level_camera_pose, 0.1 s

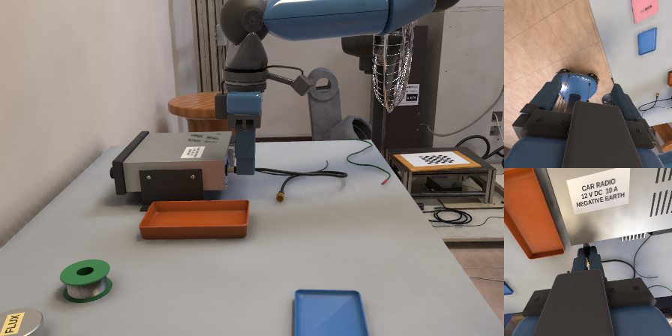R -19 251 744, -4 100 0, 4 0 100, 10. L 306 36 354, 0 100 0, -81 0 59, 94. Camera 311, -1 33 95, 100 3 0
R495563436496600500504500600010 L576509338500600500419500559094

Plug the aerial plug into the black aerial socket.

R493563436495600500504500600001
